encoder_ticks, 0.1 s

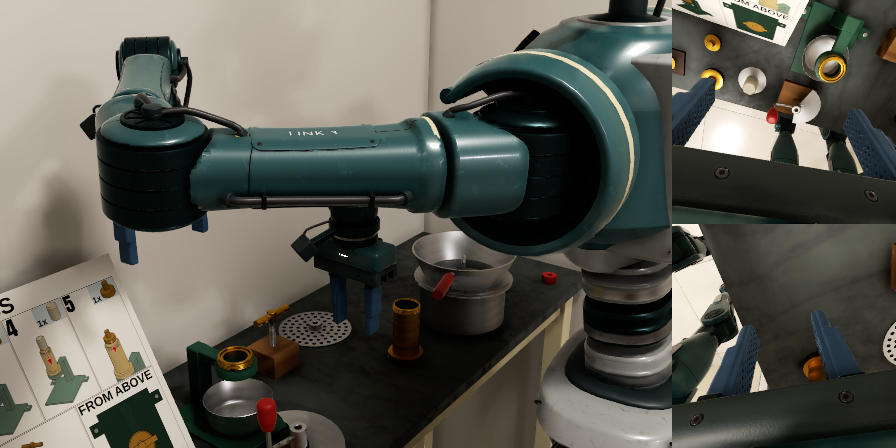R joints 57 12 -79 103 59 -100 2, 349 22 152, -1 -1 -100, 99 -11 -1, 46. L joints 93 48 -86 96 -87 96 -132, 486 238 323, 0 0 -100, 0 -100 0, 110. Torso joints 508. Base. Camera -181 873 680, 51 -78 -36, -84 -55 -1
2694,2179,1151,3220,2720,905,2069,46,3108,2595,1072,3138,1055,3144,547,110,508,0,0,2048

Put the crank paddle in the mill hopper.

2694,2060,1133,3095,2698,928,2062,46,3107,2595,1072,3138,1055,3144,547,110,508,0,0,2048
